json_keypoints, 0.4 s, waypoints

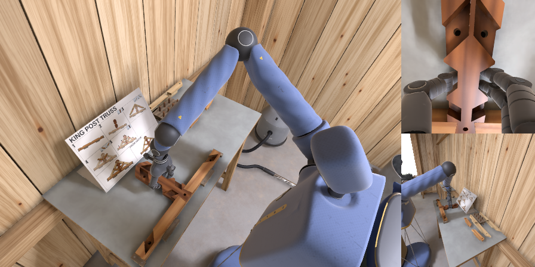R 618 125 32, 1 -1 -100, 12 -99 1, 36, tips 0 -28 176, 15 30 178, -15 30 178. Base. Camera 191 523 1024, 36 -56 -74, -78 -62 10
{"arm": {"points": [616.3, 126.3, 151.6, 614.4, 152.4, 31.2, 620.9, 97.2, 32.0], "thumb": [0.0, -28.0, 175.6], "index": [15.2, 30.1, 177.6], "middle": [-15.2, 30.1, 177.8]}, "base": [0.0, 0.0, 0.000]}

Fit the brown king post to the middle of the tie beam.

{"arm": {"points": [616.0, 126.6, 151.6, 614.5, 152.5, 31.2, 620.9, 97.5, 32.0], "thumb": [0.0, -29.2, 175.7], "index": [15.2, 31.2, 177.7], "middle": [-15.2, 31.2, 177.8]}, "base": [0.0, 0.3, 0.000]}
